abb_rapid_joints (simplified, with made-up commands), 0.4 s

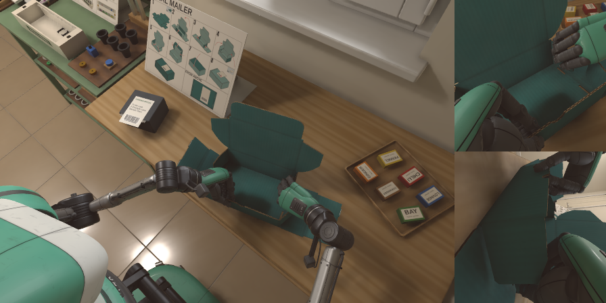R joints 36 29 -21 87 86 -65 -107, 590 -111 32, 61 32 -73, -29 94 18, 0, tips 14 40 125, 21 54 125, 4 55 125, -12 58 121, -28 63 109. L joints 24 21 -33 124 20 -81 56, 458 6 54, -4 -46 -88, -100 -3 6, 0, tips 16 -32 124, 21 -45 124, 5 -44 122, -12 -44 120, -28 -49 109. Torso joints 204. Base. Camera 257 -258 870, 33 39 -86, 66 -75 -9
T_ROB_R: MoveAbsJ [36.2,29.1,-21.4,87.3,85.6,-64.6,-107.3], v10, fine, tool0;
T_ROB_R: g_MoveTo 0.0;
T_ROB_R: Set_thumb [14.5,40.3,124.5];
T_ROB_R: Set_index [20.7,53.5,124.8];
T_ROB_R: Set_middle [4.0,55.3,125.0];
T_ROB_R: Set_ring [-12.5,58.0,121.4];
T_ROB_R: Set_little [-27.8,63.2,109.2];
T_ROB_L: MoveAbsJ [24.0,20.6,-32.8,124.3,19.5,-81.0,56.4], v10, fine, tool0;
T_ROB_L: g_MoveTo 0.0;
T_ROB_L: Set_thumb [16.0,-32.3,124.1];
T_ROB_L: Set_index [20.5,-45.1,123.8];
T_ROB_L: Set_middle [4.9,-43.7,122.0];
T_ROB_L: Set_ring [-12.2,-44.0,120.1];
T_ROB_L: Set_little [-27.9,-48.9,109.2];
Set_torso [204.0];
Set_base [0.0,0.0,0.0];

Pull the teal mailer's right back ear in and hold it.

T_ROB_R: MoveAbsJ [34.4,29.0,-20.8,87.5,85.6,-62.9,-108.8], v20, fine, tool0;
T_ROB_R: g_MoveTo 0.1;
T_ROB_R: Set_thumb [20.5,51.5,120.7];
T_ROB_R: Set_index [20.4,50.3,123.5];
T_ROB_R: Set_middle [4.4,50.0,123.2];
T_ROB_R: Set_ring [-12.6,53.9,120.1];
T_ROB_R: Set_little [-27.7,63.2,109.2];
T_ROB_L: MoveAbsJ [24.0,20.5,-33.1,123.6,19.5,-80.6,56.0], v10, fine, tool0;
T_ROB_L: Set_thumb [16.5,-60.8,112.1];
T_ROB_L: Set_index [18.6,-24.9,112.1];
T_ROB_L: Set_middle [4.9,-41.5,120.7];
T_ROB_L: Set_ring [-11.8,-43.1,119.6];
T_ROB_L: Set_little [-27.8,-48.8,109.2];
Set_base [0.0,0.1,0.0];
